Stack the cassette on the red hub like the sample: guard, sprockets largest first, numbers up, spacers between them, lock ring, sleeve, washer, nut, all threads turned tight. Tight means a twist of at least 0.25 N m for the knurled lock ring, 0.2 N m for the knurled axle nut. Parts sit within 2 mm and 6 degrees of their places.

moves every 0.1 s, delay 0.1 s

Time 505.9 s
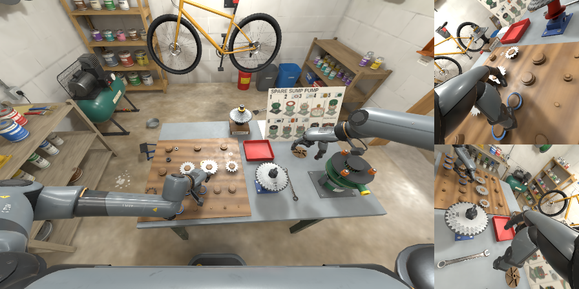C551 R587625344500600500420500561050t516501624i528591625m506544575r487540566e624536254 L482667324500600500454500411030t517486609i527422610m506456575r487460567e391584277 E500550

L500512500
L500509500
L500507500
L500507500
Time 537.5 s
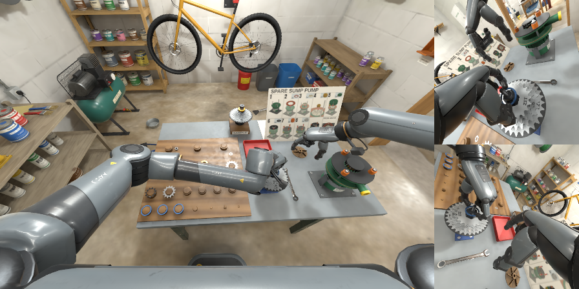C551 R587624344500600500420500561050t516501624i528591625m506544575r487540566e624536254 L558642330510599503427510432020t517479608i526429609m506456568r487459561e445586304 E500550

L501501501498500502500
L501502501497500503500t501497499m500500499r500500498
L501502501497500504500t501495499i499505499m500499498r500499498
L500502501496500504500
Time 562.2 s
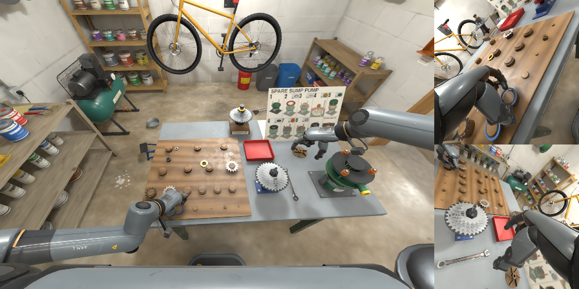C551 R588624344500600500420500561050t516501624i528591625m506544575r487540566e624536254 L458670303500600500454500411020t517479608i526430609m506456567r487459559e376575252 E500550

L505481501i500504499
L511478502
L523478506501502500500r500499500e504500516
L534479509501504499500
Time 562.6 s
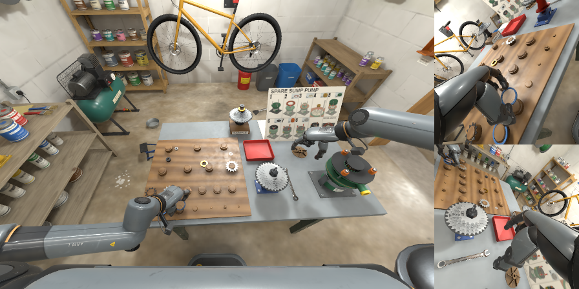C550 R588624344500600500420500561050t516501624i528591625m506544575r487540566e624536255 L464661305500600501453501412020t517479608i526430609m506456567r487459560e376573256 E500550

L541479512501504499500
L544479512501504499500
L545479512502504499500
L545479512502504499500e524516533
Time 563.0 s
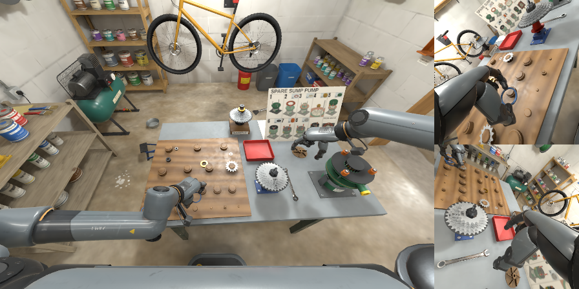C551 R587624344500600500420500561050t516501624i528591625m506544575r487540566e624536254 L482652309502600503447503415020t517479608i526430609m506456567r487458560e383581267 E500550

L545479512501505499500
L545479512501505499500
L544479512502504499500
L545479512502504498500e533507531
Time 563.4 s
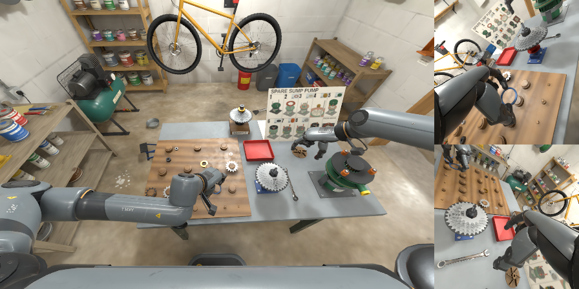C551 R588625344500600500420500561050t516501624i528591625m506544575r487540566e624536254 L502643315503600504442505419020t517479608i526430609m506456567r487458560e396587281 E500550

L545478512502504498500
L544478512502505499500
L545480512501505499500
L546481512501504498500e539497524
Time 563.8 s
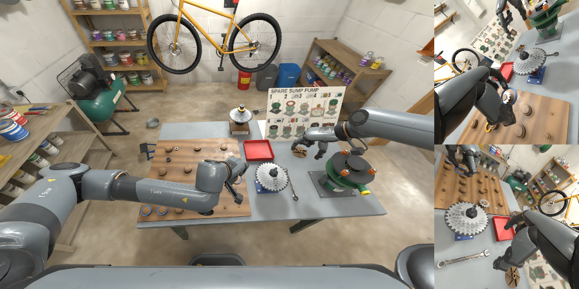C551 R587624344500600500420500561050t516501624i528591625m506544575r487540566e624536254 L522634320505600506436508423020t517479608i526430609m506456567r487458560e413588294 E500550

L546484513502505498500
L547488513502505499500
L547492512502505498500
L546496512502505498500
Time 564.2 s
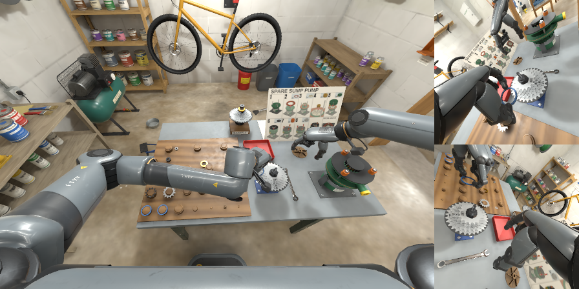C551 R587624344500600500420500561050t516501624i528591625m506544575r487540566e624536254 L543629326507599508431511429020t517479608i526430609m506456567r487458560e431586302 E500550

L540502511502504498500e534497507
L532506509502504498500
L519512506
L508517503
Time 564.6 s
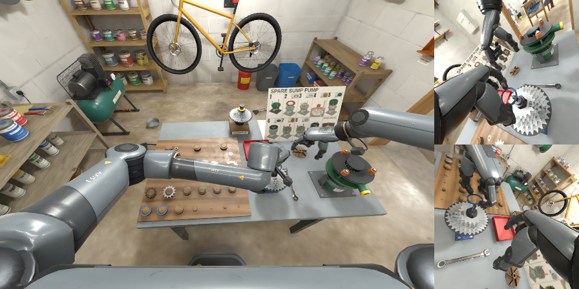C551 R587624344500600500420500561050t516501624i528591625m506544575r487540566e623536254 L557631329509599509427513433020t517479608i526430609m506456567r487458560e443586304 E500550

L502520501
L500519500
L499513500
hold
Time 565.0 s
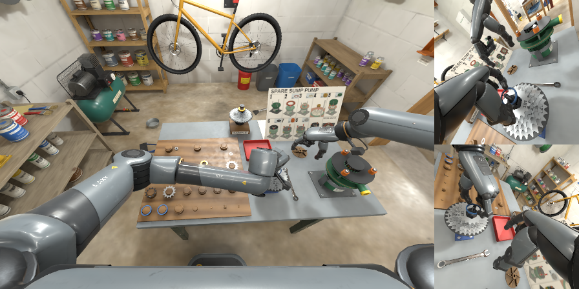C551 R588624344500600500420500561050t516501624i528591625m506544575r487540566e624536254 L558638330510599510428514432020t517479608i526430609m506456567r487458560e445589302 E500550

hold
hold
L498504500497500501500
L496507501494500501500
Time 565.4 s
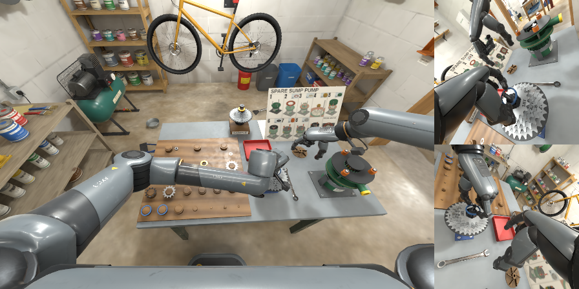C551 R587624344500600500420500561050t516501624i528591625m506544575r487540566e624536254 L558639330509599508427512432020t517479608i526430609m506456567r487458560e445589302 E500550

L498506501495500501500
L499504500
L500502500
L500502500
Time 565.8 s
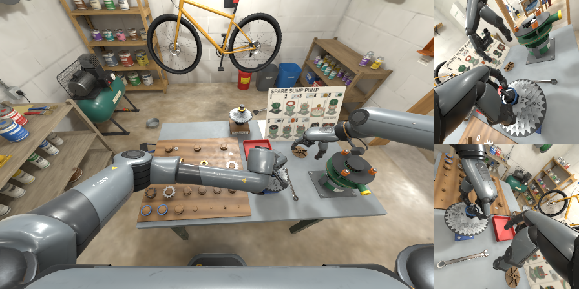C551 R587624344500600500420500561050t516501624i528591625m506544575r487540566e624536254 L557641330508600504427509432020t517479608i526430609m506456567r487458560e445589301 E500550

L501501500
L501500501
L501500501499500501500
L501501501498500502500
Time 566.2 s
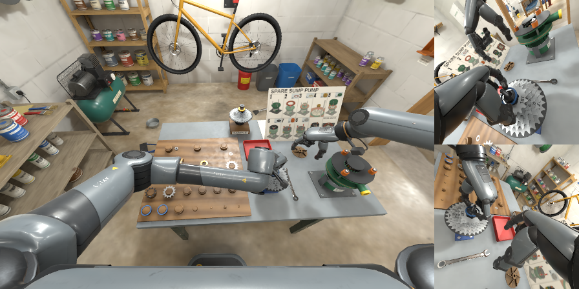C551 R588624344500600500420500561050t516501624i528591625m506544575r487540566e624536254 L558642330508600503427508432020t517479608i526430609m506456567r487458560e445589302 E500550

L501502501497500503500
L501502501496500504500t500496498i500505498m500500499r500500499
L500502501496500505500e508490505
L500502501496500505500t500495498i499506497m500499498r500500498
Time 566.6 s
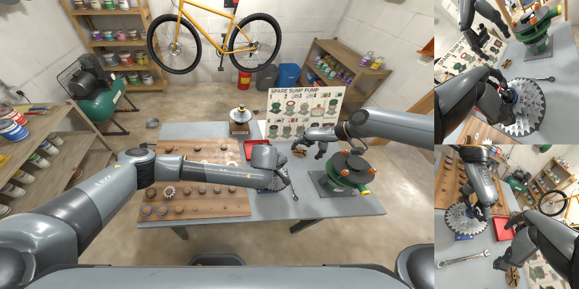C550 R587624344500600500420500561050t516501624i528591625m506544575r487540566e624536254 L558643330502600498427500432020t517479608i526430609m506456566r487458559e448587303 E500550

L500505501497500503500
L500508500498500502500
L499506500i500506498m500500498r500499499
hold
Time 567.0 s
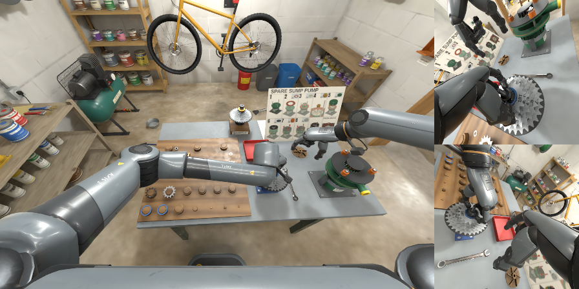C551 R587625344500600500420500561050t516501624i528591625m506544575r487540566e624536254 L557645330498600494427495432020t517479608i526430609m506455565r487458558e450586303 E500550

hold
L500500500t501496499i500504499
Lt500499500i500502500
Lt500501500i500499500m500500501
Lt500502500
Lt500503500i500497500
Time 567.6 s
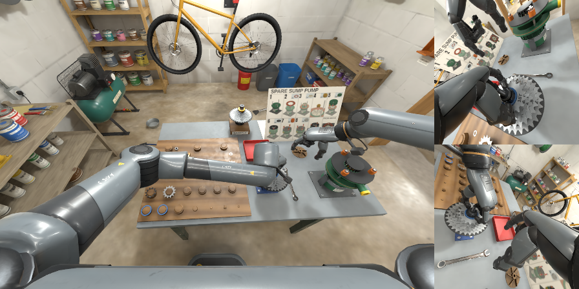C551 R587625344500600500420500561050t516501624i528591625m506544575r487540566e624536254 L558646330498600494427495432021t517480608i526430609m506455564r486457557e450586303 E500550

Lt500503500i500497500
Lt500505500i501493500m500500502r500501502
Lt501503500i501493500m500501505r500501505
Li501494500m500500506r500501505
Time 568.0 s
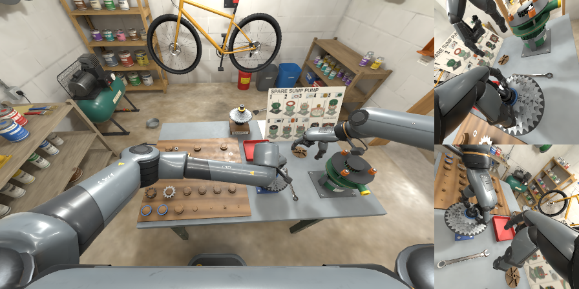C551 R587624344500600500420500561050t516501624i528591625m506544575r487540566e624536254 L558645330498600494427495432028t517484608i527425609m506455565r487458558e450586303 E500550

Lm500500506r500501505
Li500498501m500500505r500501504
Lm500501504r500501504
L500498500
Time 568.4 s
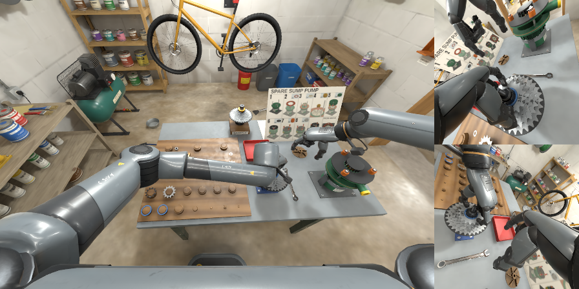C551 R587625344500600500420500561050t516501624i528591625m506544575r487540566e624536254 L558645330498600494427495432030t517485608i527421609m506456573r487459564e450586303 E500550

L500489500m500500502
L500478500i500501500m500500501
L500471500i500502500
L500468500
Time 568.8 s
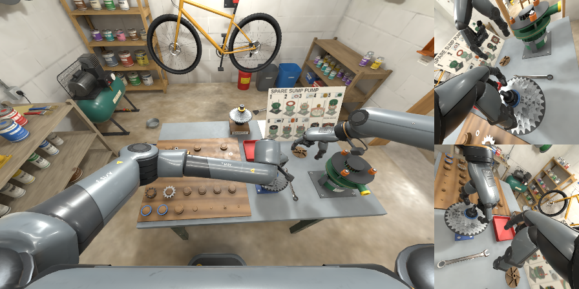C551 R587625344500600500420500561050t516501624i528591625m506544575r487540566e624536254 L557639330498600494427495432030t517485608i527421609m506456575r487459566e449583305 E500550

L500469499
L500474499e500486507
L500485500
L500494501
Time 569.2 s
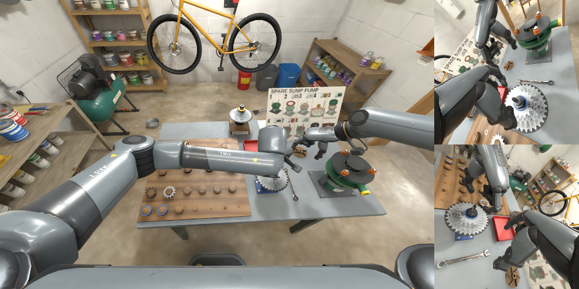C551 R587624344500600500420500561050t516501624i528591625m506544575r487540566e624536254 L558627330498600495427495432029t517485608i527422609m506456575r487459566e449578307 E500550

L500499500
hold
hold
Lt500501503i500497505
Lt500508511i501489513
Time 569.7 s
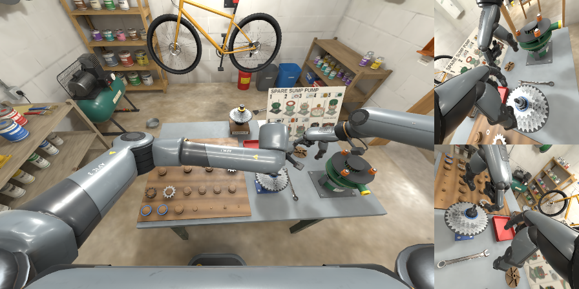C551 R587624344500600500420500561050t516501624i528591625m506544575r487540566e624536254 L558626330498600494427495432030t517485609i527421611m506456575r487459566e449578307 E500550

Lt499519514i501479514
Lt500525510i502478508
hold
Li501494499
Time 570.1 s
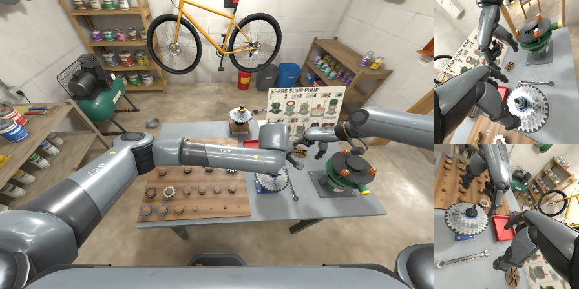C551 R587624344500600500420500561050t516501624i528591625m506544575r487540566e624536254 L558626330498600494427495432068t517511623i529396624m506456575r487459566e449578307 E500550

Lt500503499
hold
hold
L493500504t500491502i499509502
L485500509t500485502i499515502
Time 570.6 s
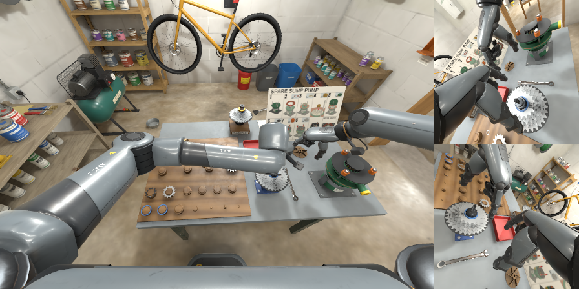C551 R587624344500600500420500561050t516501624i528591625m506544575r487540566e624536254 L556626331498600494427495432068t517511622i529396624m506456575r487459566e448578307 E500550

L478501513t500483501i499516501
L473503516t500488500i499511500
L470508519501500500500t500490500i499510500
L470514519t500495500i500505500
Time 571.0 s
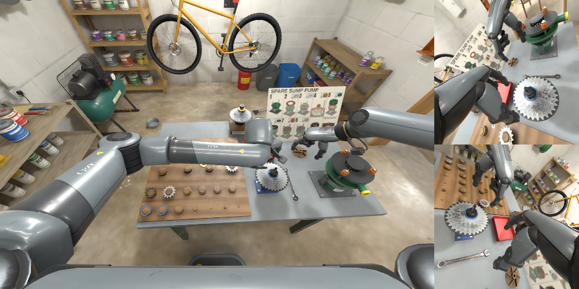C551 R588624344500600500420500561050t516501624i528591625m506544575r487540566e624536254 L546628337499600495427496432041t517493624i527414625m506456575r487459566e439579307 E500550

L471520517501501500500t500483499i499516499m500500498r500500498
L474524516t500497500i500502500m500499500r500500501
L475527515501501500500t500493499i499508499m500500499r500501500
L475528515502500499500t500506500i501495500m500500501r500500501e483506493
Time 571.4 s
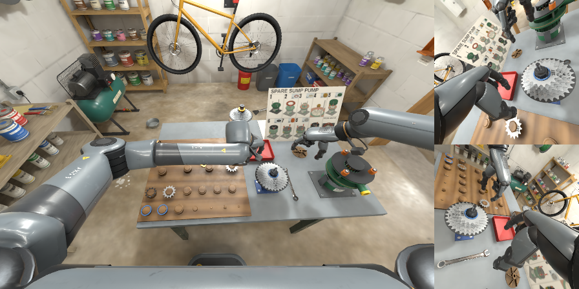C551 R587624344500600500420500561050t516501624i528591625m506544575r487540566e624536254 L534638345499600496426497433028t517484624i526423625m506456574r487460566e429582304 E500550

L475528515502500499500
L477527514
L478526513501501500500t500502500
L480523512502501500500
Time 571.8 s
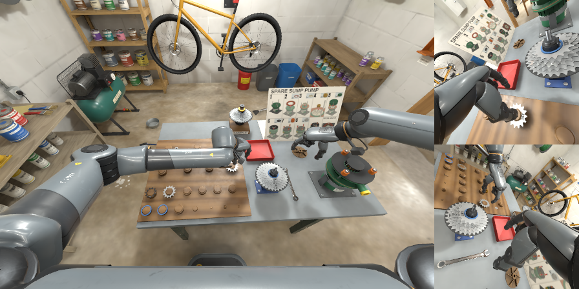C551 R588624344500600500420500561050t516501624i528591625m506544575r487540566e624536254 L524650351500600498425499433034t517488623i527419625m506456575r487459566e424584301 E500550

L483519510
L487515507
L493508504
hold
